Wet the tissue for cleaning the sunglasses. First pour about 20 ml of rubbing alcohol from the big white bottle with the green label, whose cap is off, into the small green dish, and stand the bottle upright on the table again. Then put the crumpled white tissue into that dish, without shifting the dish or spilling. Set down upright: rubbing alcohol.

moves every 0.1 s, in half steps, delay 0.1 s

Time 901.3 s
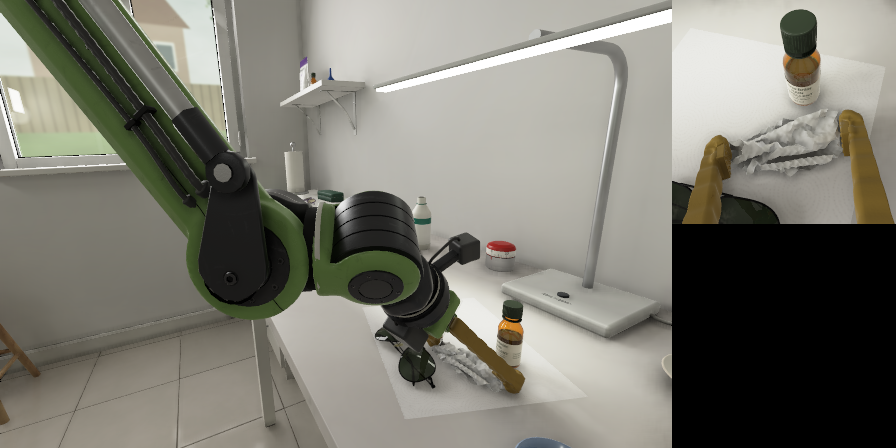C514 R543571342554574540560500420096e417426317

hold
R500498498
hold
R499498496
hold
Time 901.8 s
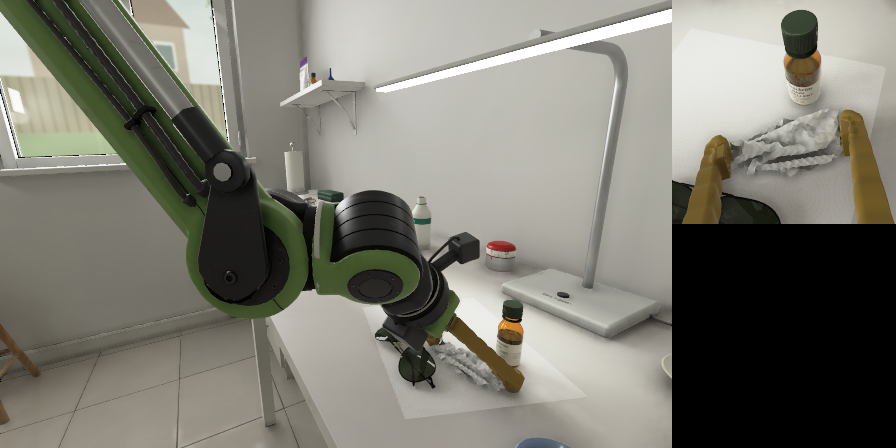C514 R543571342554574540560500420096e417426317

hold
R500498498
hold
hold
R500500498
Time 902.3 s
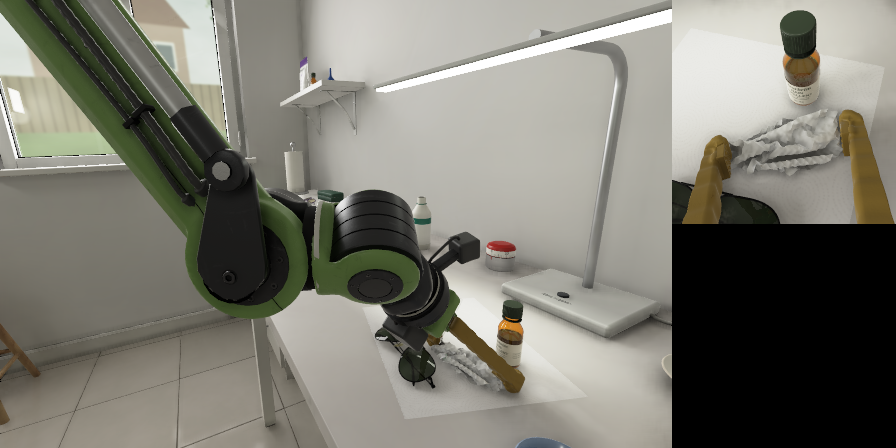C514 R543571341554574540560500420096e417425317

R500502498
R500504498
R500506498
R500506498
R500498498
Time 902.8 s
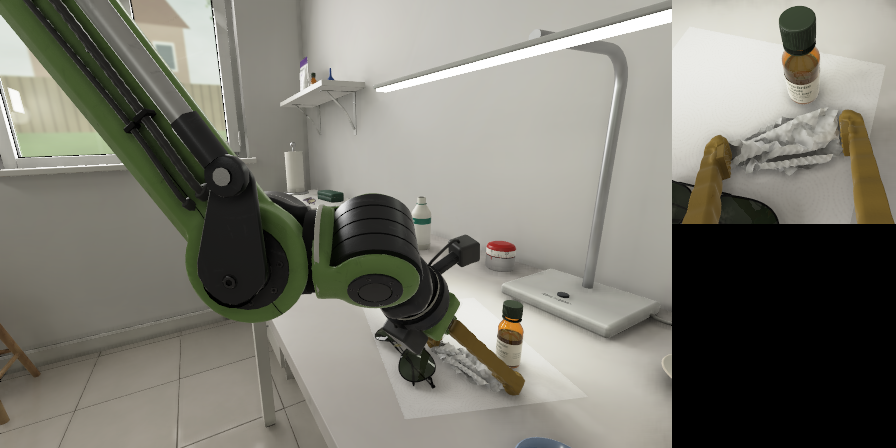C514 R543572341554574540560500420096e417426317

hold
hold
hold
hold
hold
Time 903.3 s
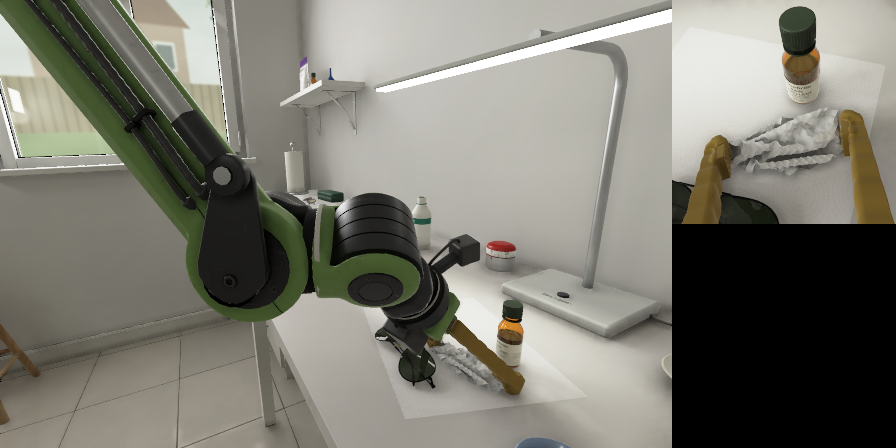C514 R543572341554574540560500420096e417426317

R500496498
R500494498500500500490
R500496498500500500490
R500496498500500500490
hold
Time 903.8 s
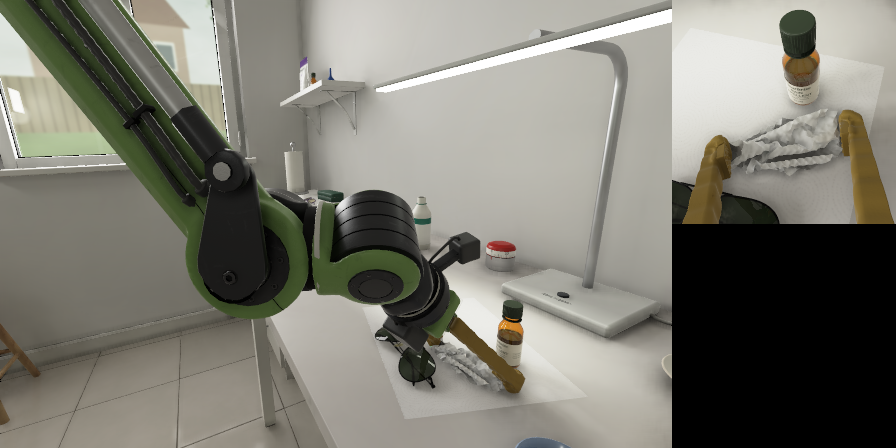C514 R543571341554574540560500420089e417425317

R498498498500500500490
R500500498500500500490
R500500498502500500490
R500498498502500500490
R500498498500500500490
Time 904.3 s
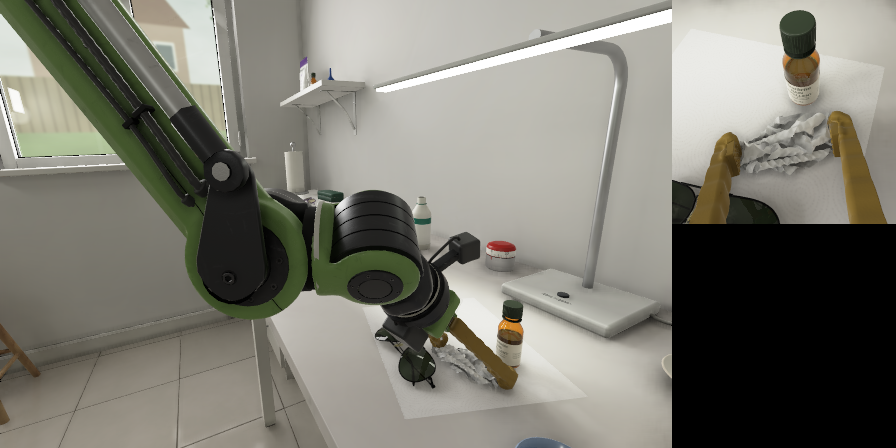C514 R543571341554574540560500420076e417426317

R500498498500500500490
R500500498500500500490
R500500498500500500490
R500498498500500500490
R500498498500500500490
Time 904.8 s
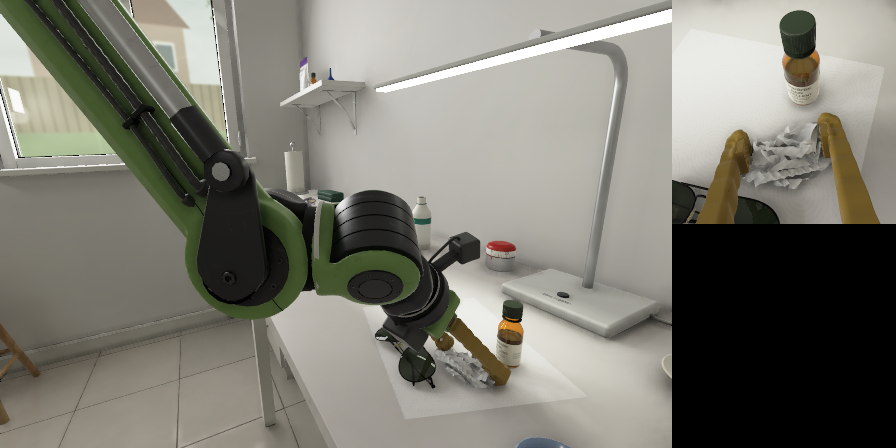C514 R543571341554574540560500420055e417425317

R500500498500500500490
R500500498500500500490
R500498498500500500490
R500500498500500500490
R500500498500500500490
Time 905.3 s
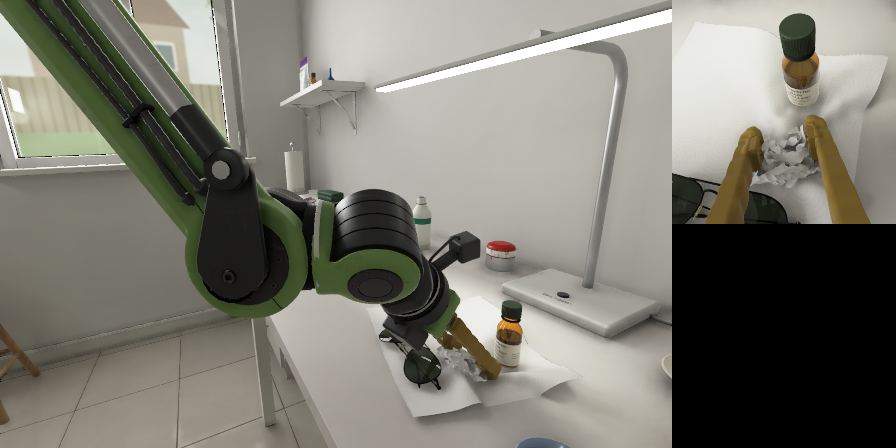C514 R543571341554574540560500420031e417425317

R500500498500500500490
R500500498500500500490
R500500498500500500490
R500500498500500500491
R500500498500500500493
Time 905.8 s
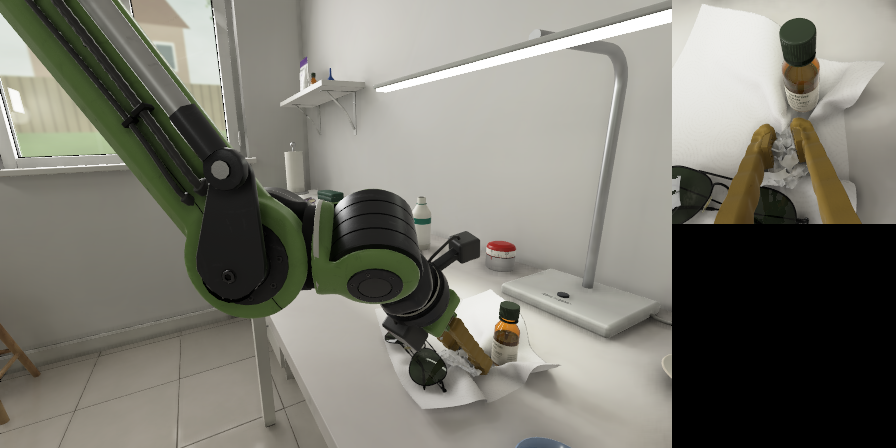C514 R543571341554574540560500420007e417425317

hold
R500500498500500500495
hold
hold
hold
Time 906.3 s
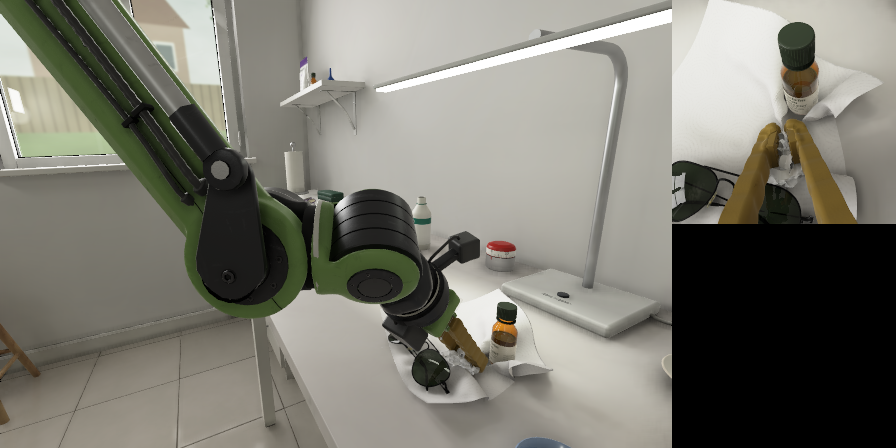C514 R543571341554574540560500420002e416425317

hold
hold
R500498500
hold
R500498498
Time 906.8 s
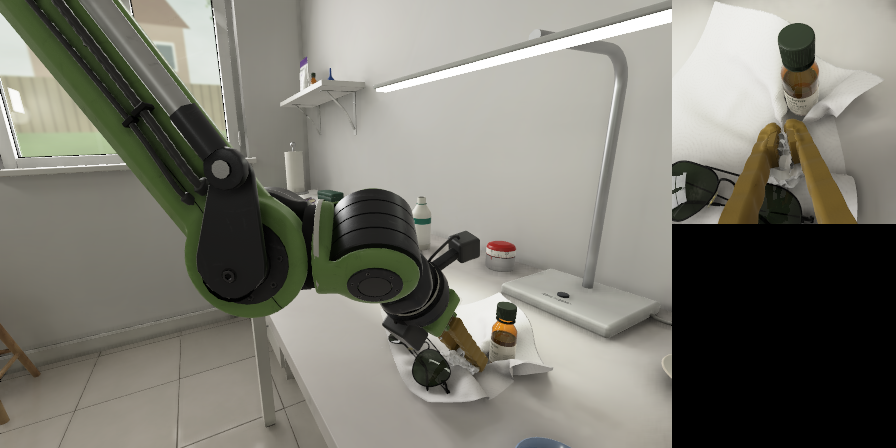C514 R543571342554574540560500420002e416425317

R500496498
R500496498
R500496498
R500496498
R500496498
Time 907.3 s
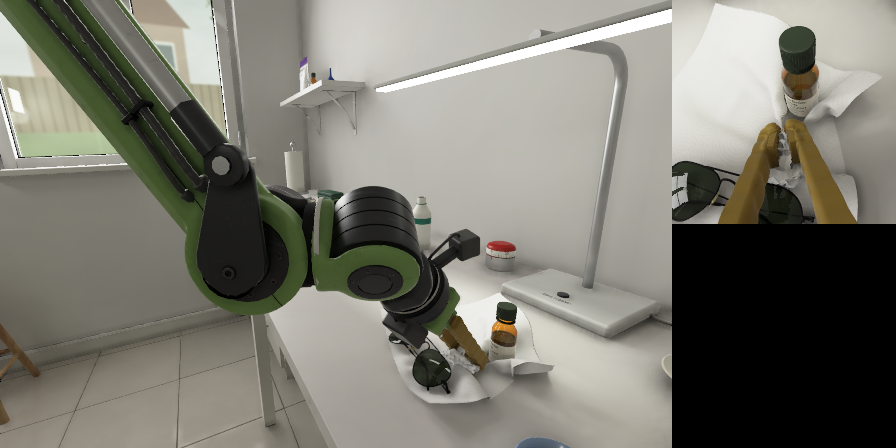C514 R543570341554574540560500420002e416425317

R500496498
hold
R500496498
hold
hold
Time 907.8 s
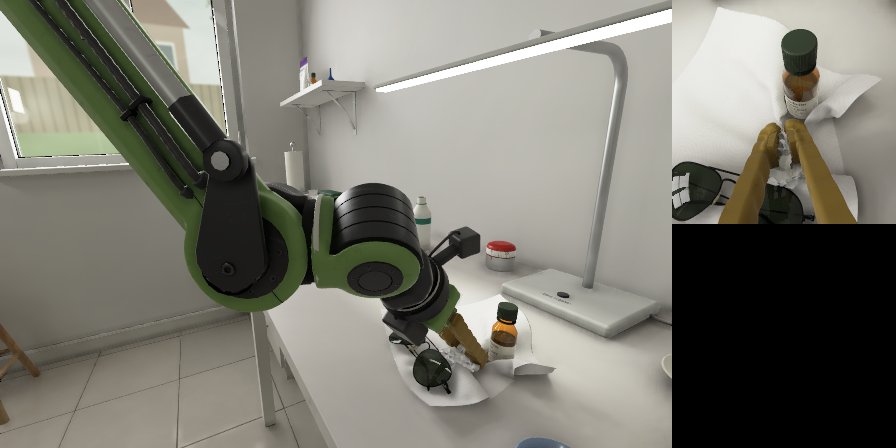C514 R543570341554574540560500420002e416425317

hold
hold
hold
hold
hold
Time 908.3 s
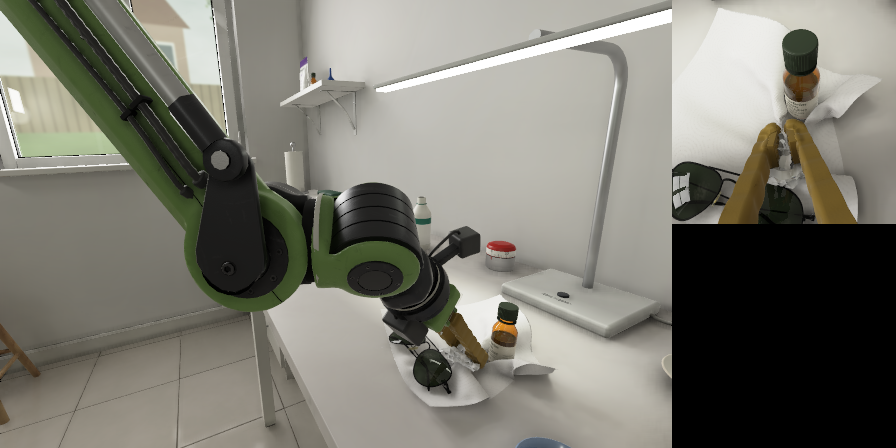C514 R543570341554574540560500420002e416425317

hold
hold
hold
hold
hold
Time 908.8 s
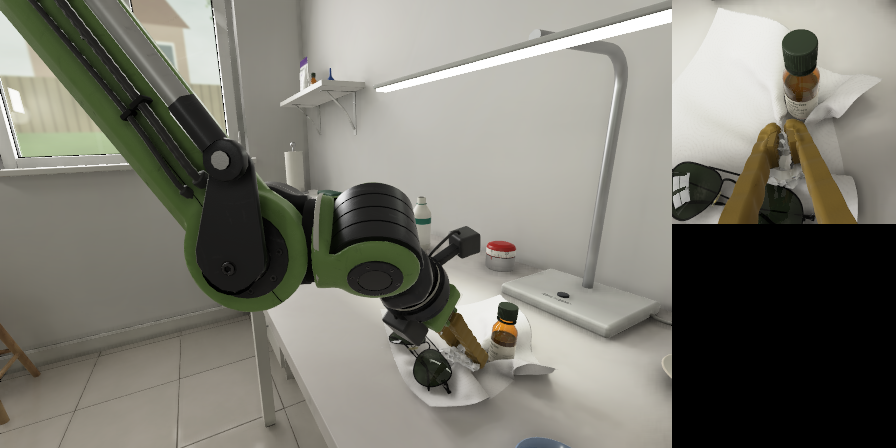C514 R543570341554574540560500420002e416425317

hold
hold
hold
hold
hold
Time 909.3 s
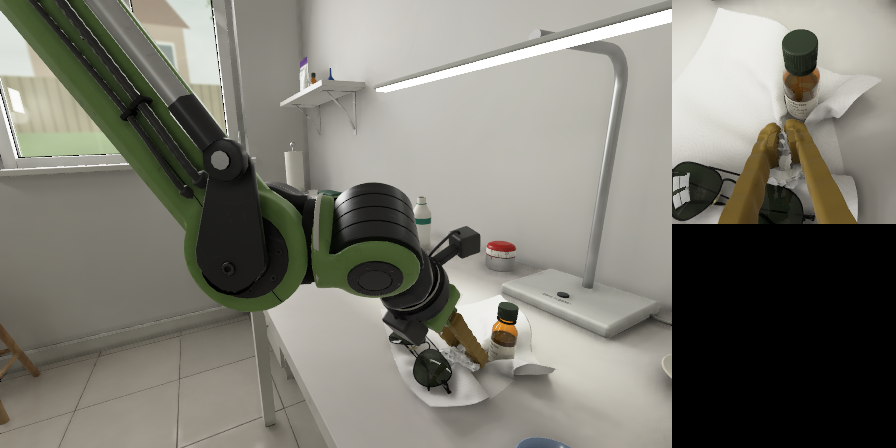C514 R543570341554574540560500420002e416425317

hold
hold
hold
hold
hold
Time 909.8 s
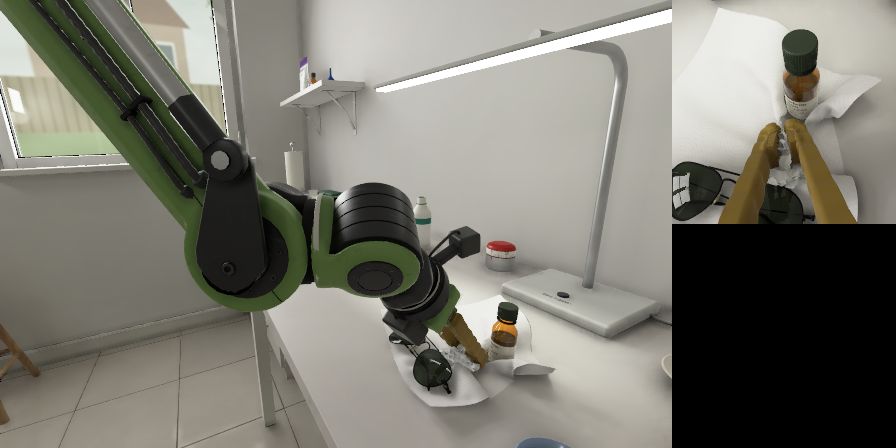C514 R543570341554574540560500420002e416425317

hold
hold
hold
hold
hold
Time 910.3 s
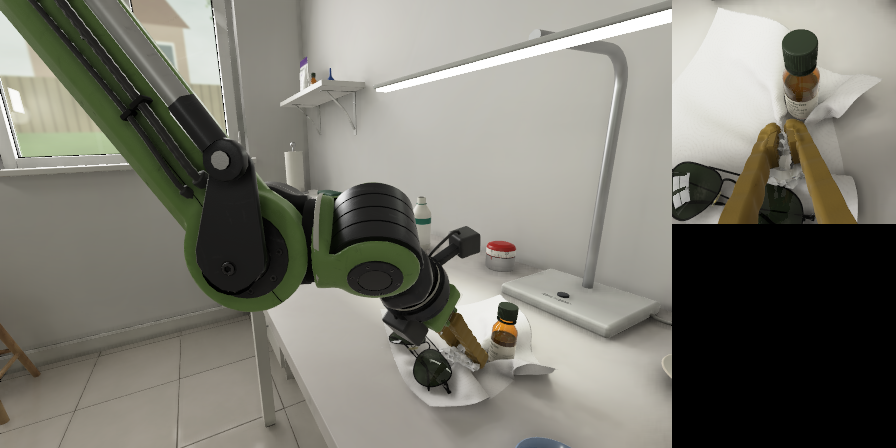C514 R543570341554574540560500420002e416425317

hold
hold
hold
hold
R500498498
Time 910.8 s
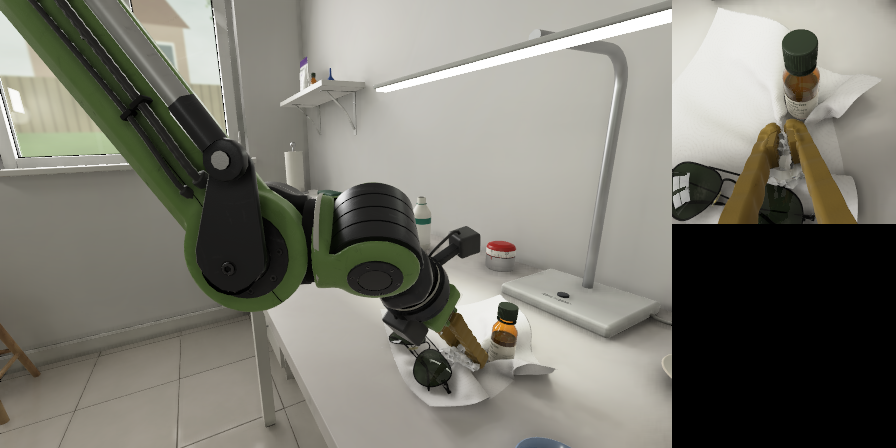C514 R543570341554574540560500420002e416425317

R500496498
R500492498
R500492498
R500492498
R500492498
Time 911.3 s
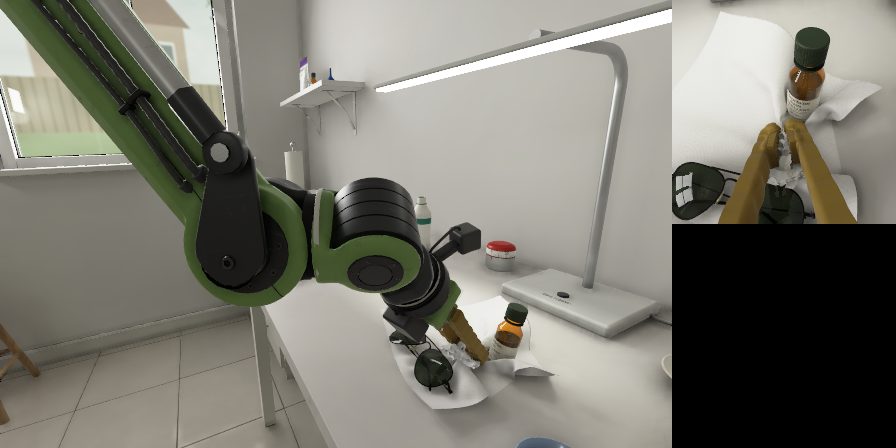C514 R543568341554574540560500420002e415424317

R498492498
hold
hold
R500498498
hold
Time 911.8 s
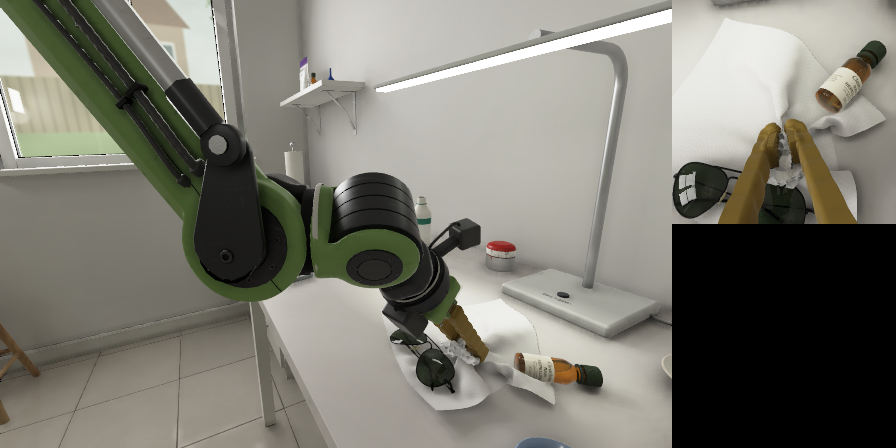C514 R543567342554574540560500420002e414423317

hold
hold
hold
hold
hold
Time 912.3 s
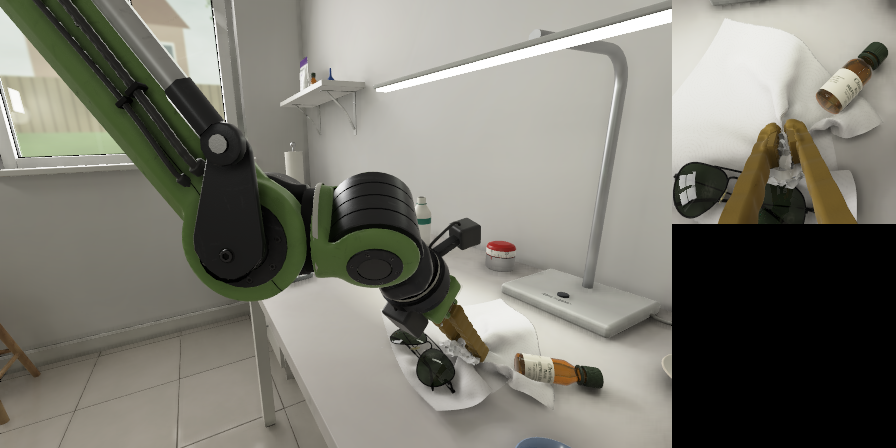C514 R543567342554574540560500420002e414423317

hold
hold
hold
hold
hold
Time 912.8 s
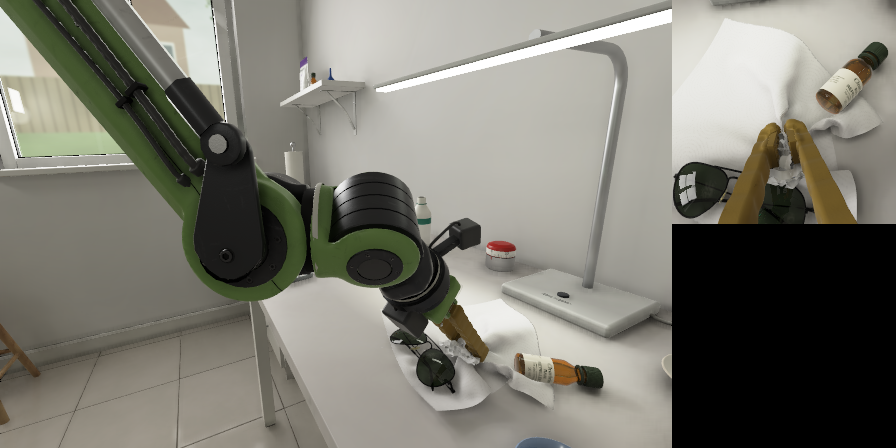C514 R543567342554574540560500420002e414423317

R500504498
R500508498
R500510498
R500510498500500500512
R500508498
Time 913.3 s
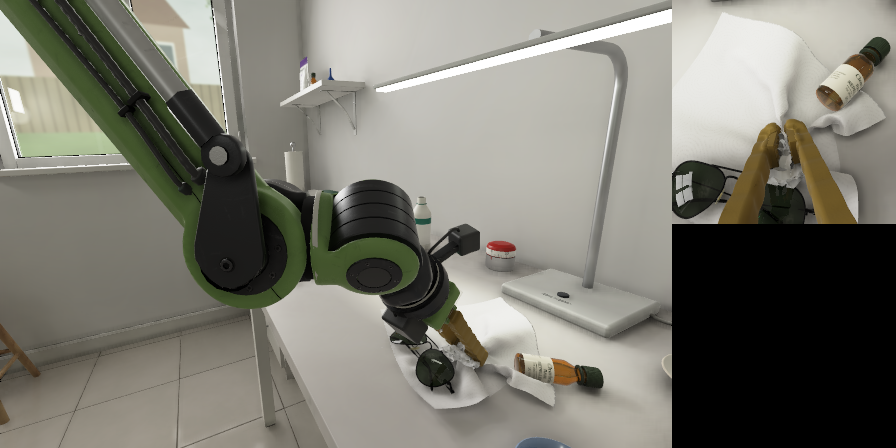C514 R543570341554574540560500420002e416424317

R500504498500500502524
R500504498
R500504498500500500536
R500502498
R500500498500500500540
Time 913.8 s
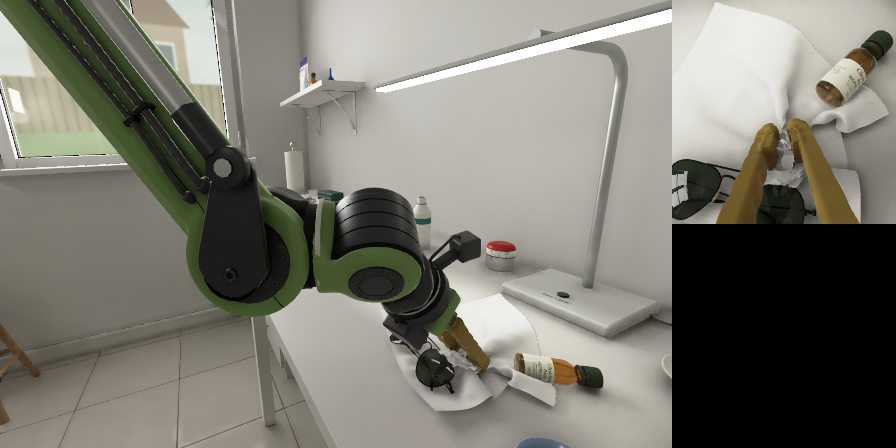C514 R543571341553574540560500420015e416425317

R500502498500500500535
hold
hold
hold
hold
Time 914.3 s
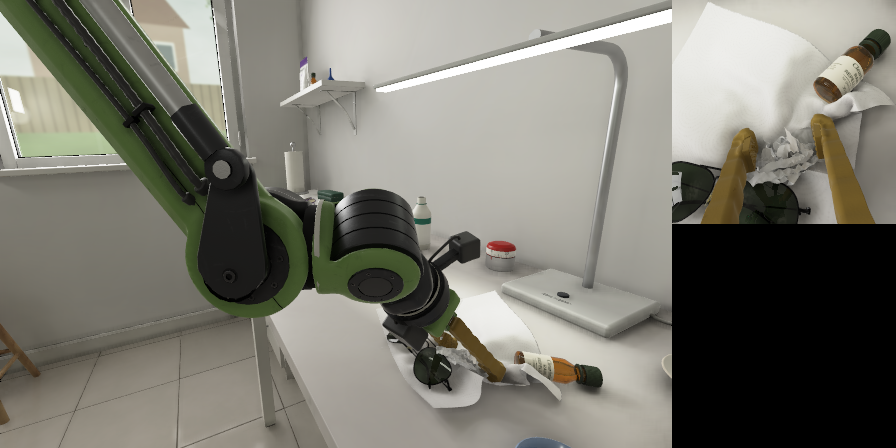C514 R543571341554574540560500420049e417425317

R500500498500500500513
R500502498
hold
hold
R500500498500500500512
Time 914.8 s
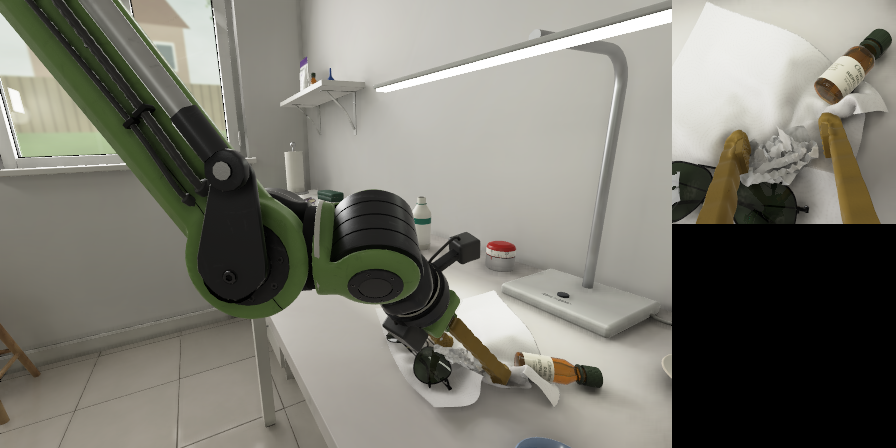C514 R543571341554574540560500420062e417426317

hold
R500502498
hold
R500500498500500500512
hold
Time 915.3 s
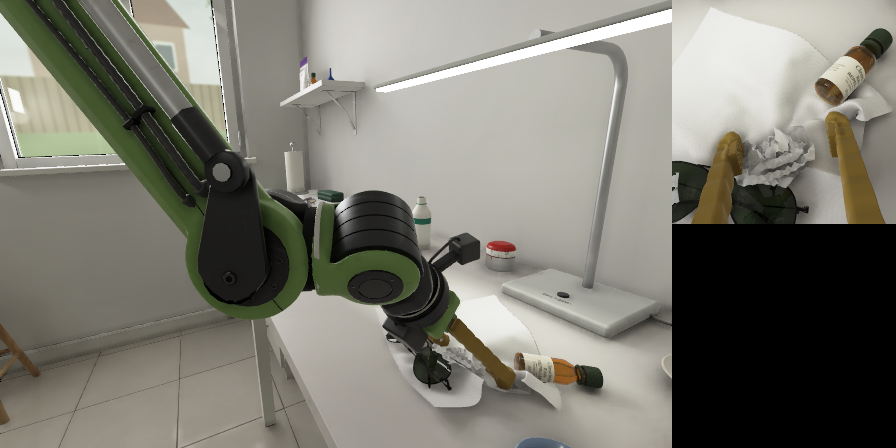C514 R543571341554574540560500420075e417426317

R500502500
hold
R500500498500500500510
hold
hold
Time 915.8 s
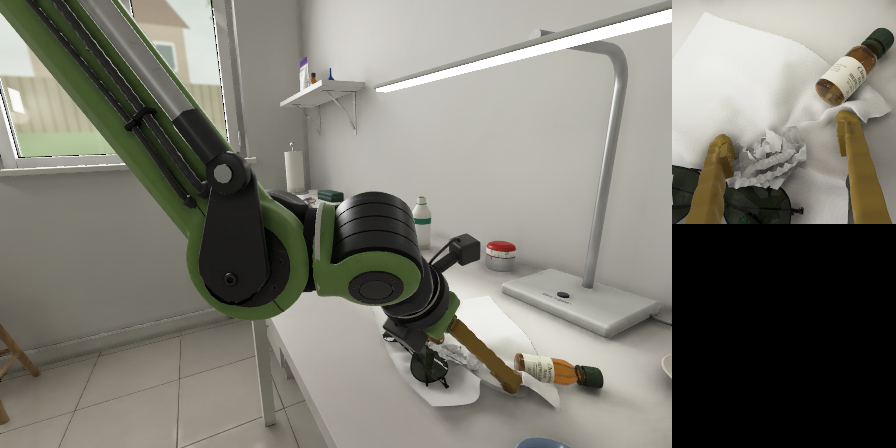C514 R543572341554574540560500420096e417426317

hold
hold
hold
R498492498
R498484500
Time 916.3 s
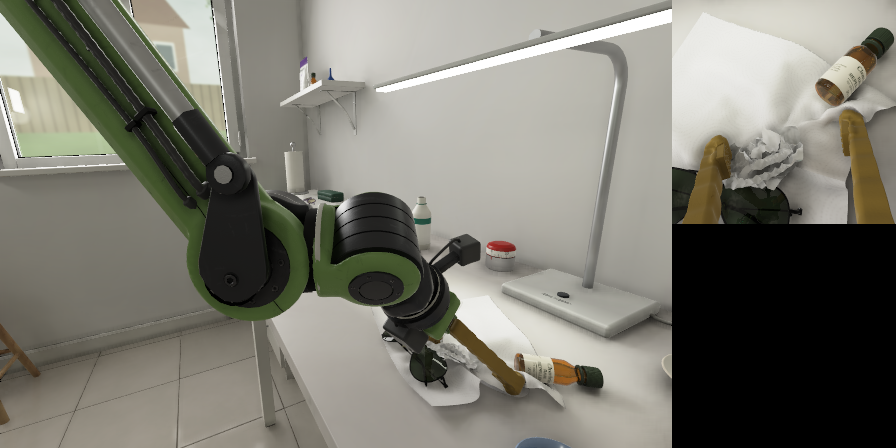C514 R543571341554574540560500420096e417425317

R495482505
R492486510
R488490513
R488492513
R491494508
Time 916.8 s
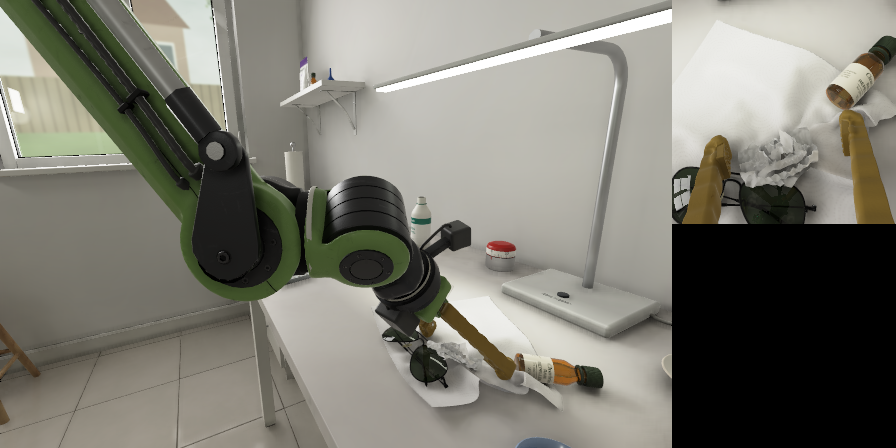C514 R541568344554574540560500420096e414423318

hold
R500500498
hold
hold
hold
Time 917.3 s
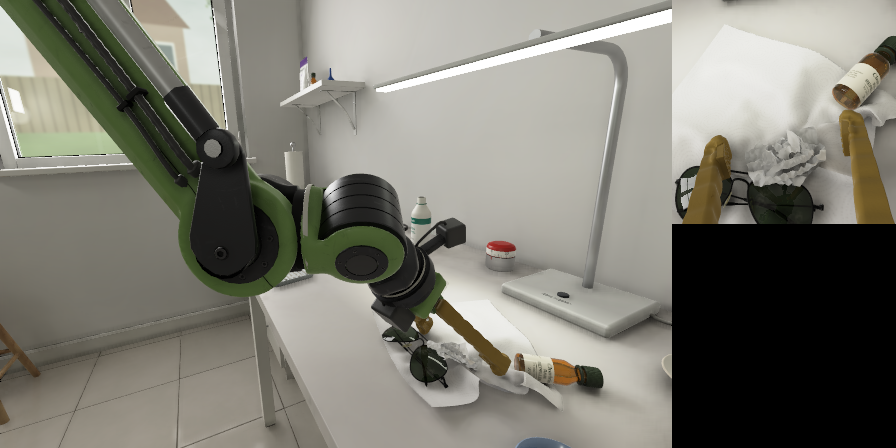C514 R541568345554574540560500420096e414422319

hold
hold
hold
hold
hold
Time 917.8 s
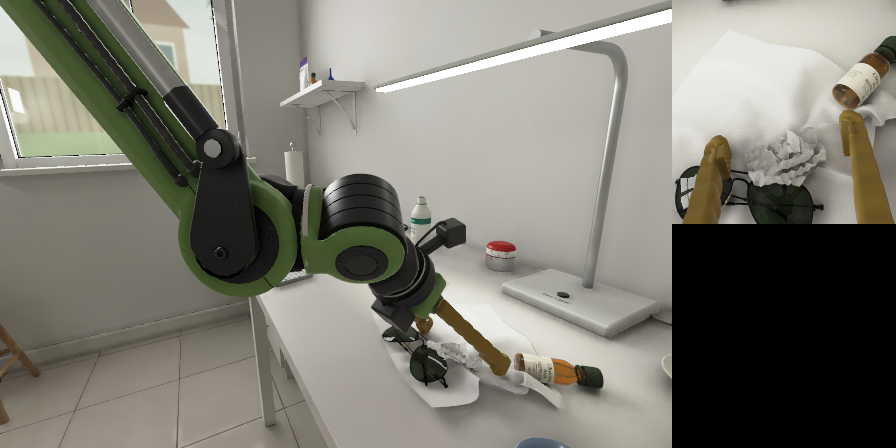C514 R541568345554574540560500420096e414422319

R494494493
R487490488502500500486
R485488487
R487490488
R492494491
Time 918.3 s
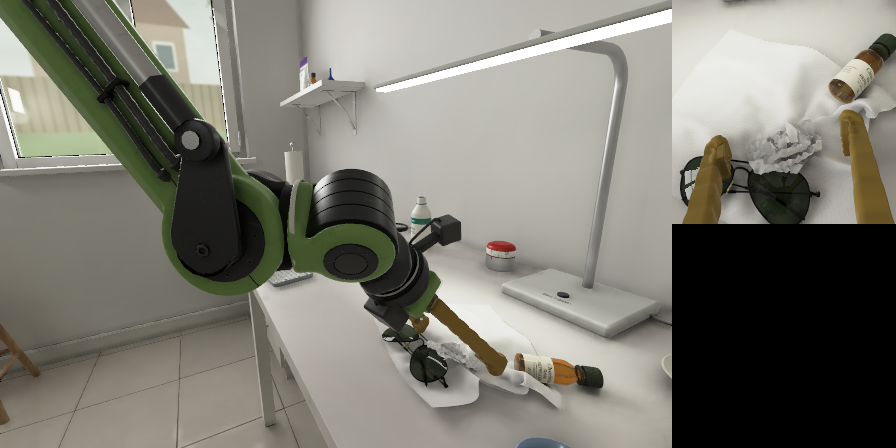C514 R538566343554574540560500420095e412421318

hold
hold
R500498498500500500460
R500498498500500500460
R500498498500500500460
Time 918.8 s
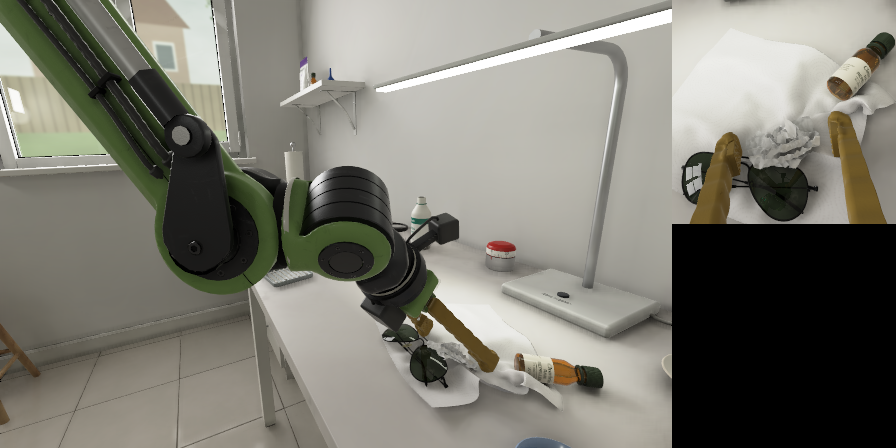C514 R538566342554574540560500420070e411420317

R500498498500500500460
R500498498500500500460
R500500498500500500490
R500500498500500500490
R500498498500500500490
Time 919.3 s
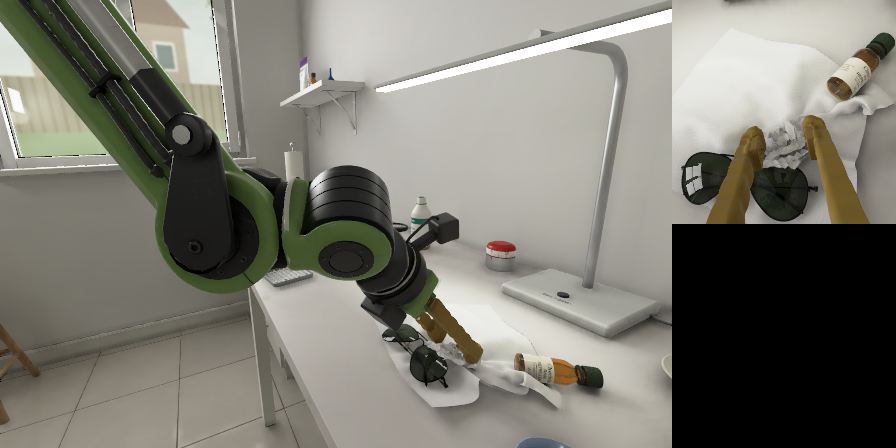C514 R538566342554574540560500420037e411420317

R500498498500500500490
R500498498500500500490
R500500498500500500490
R498498498500500500490
R500498498500500500490
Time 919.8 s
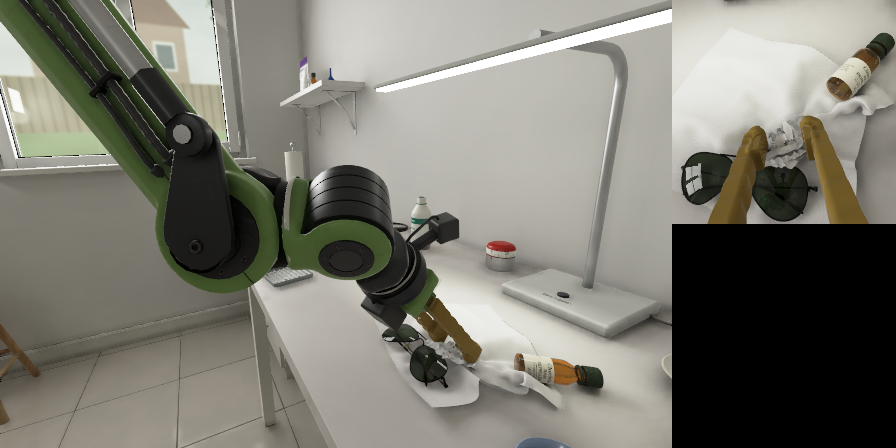C514 R538566342554574540560500420026e411420318

R500498498500500500490
R500500498500500500490
R500500498500500500490
R500498498500500500490
R500498498500500500494
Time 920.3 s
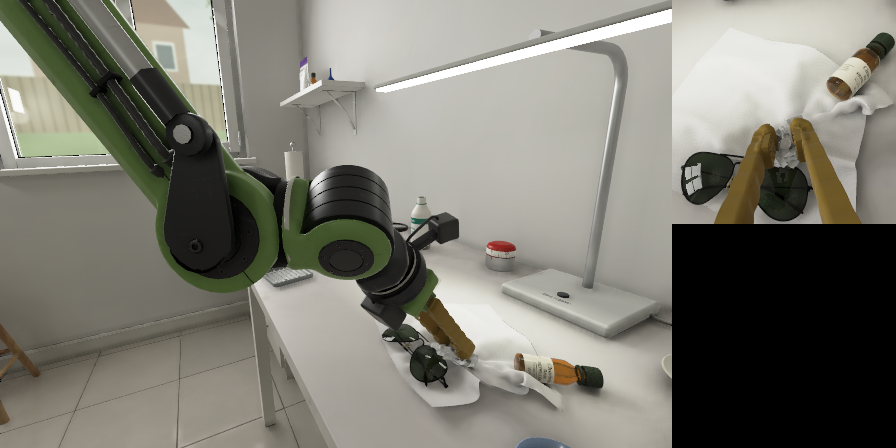C514 R538566342554574540560500420010e411420318

R498498498502500500495
hold
R500500498
hold
hold
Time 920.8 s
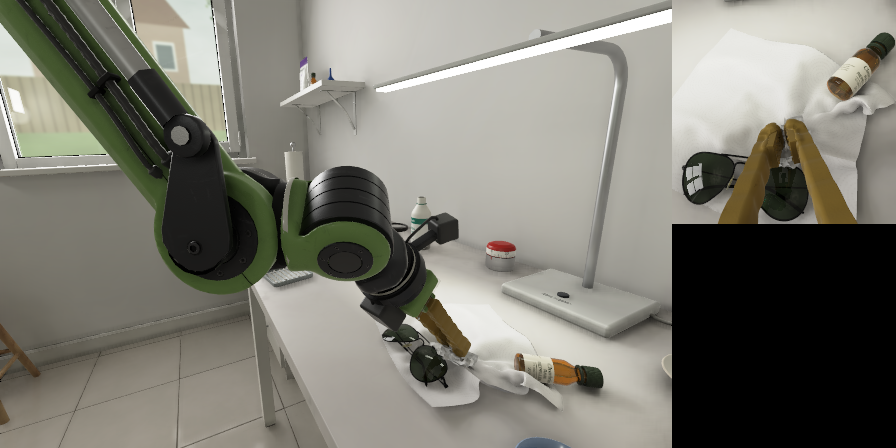C514 R538566342554574540560500420002e412420317

R500498498
hold
hold
hold
hold
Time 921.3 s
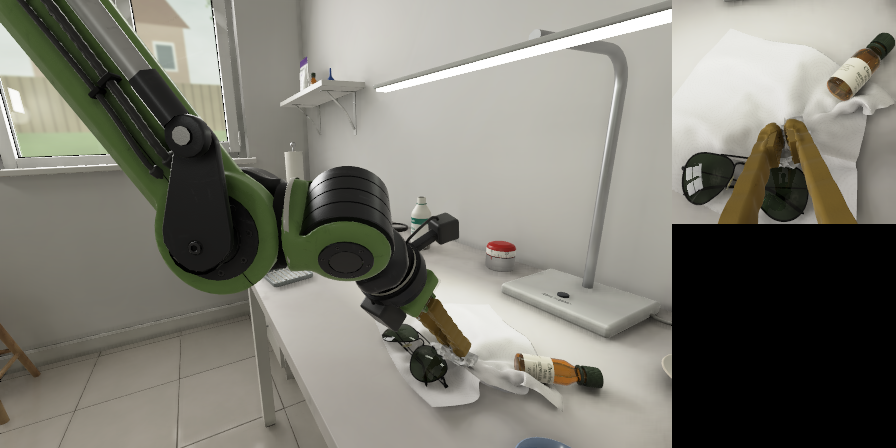C514 R538566342554574540560500420002e411420317

hold
hold
hold
hold
hold
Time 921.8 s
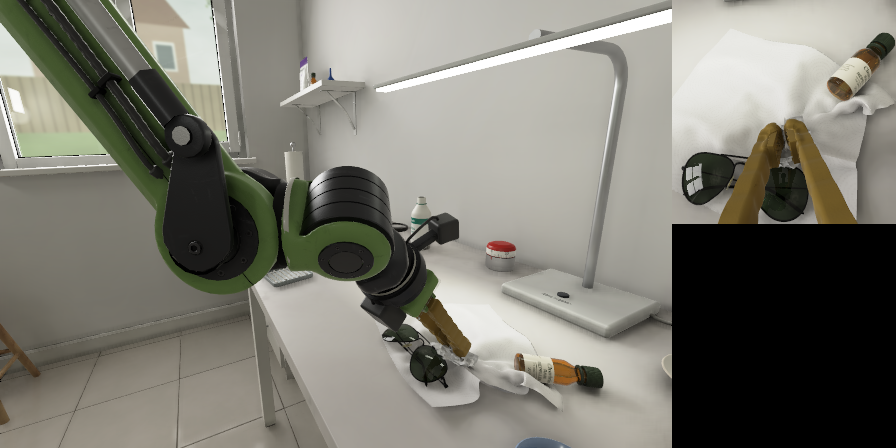C514 R538566342554574540560500420002e411420317

hold
hold
hold
hold
hold
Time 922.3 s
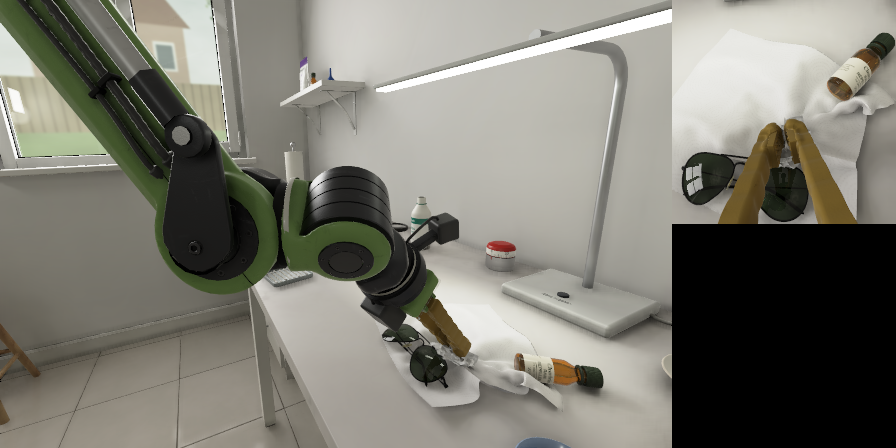C514 R538566342554574540560500420002e411420317

hold
hold
hold
hold
hold
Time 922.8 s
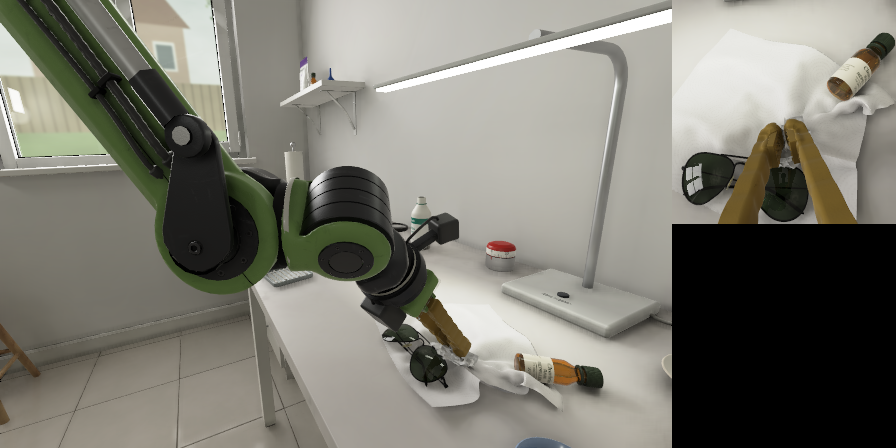C514 R538566342554574540560500420002e411420317

hold
hold
hold
hold
hold
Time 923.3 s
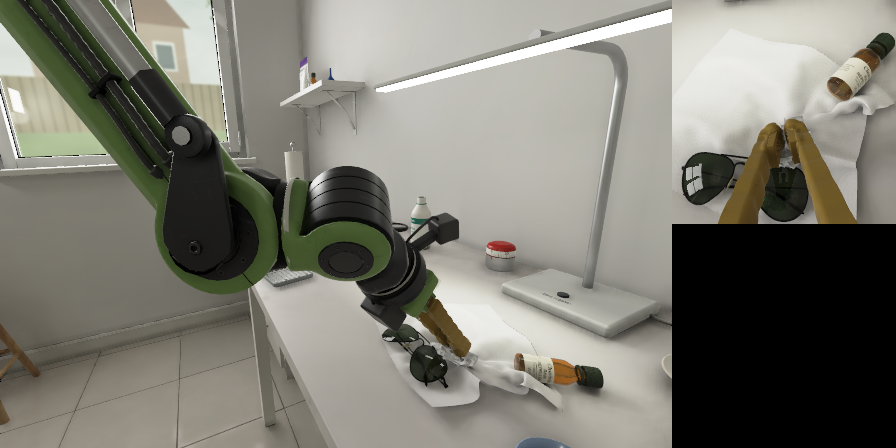C514 R538566342554574540560500420002e411420317

hold
hold
hold
hold
R500492498
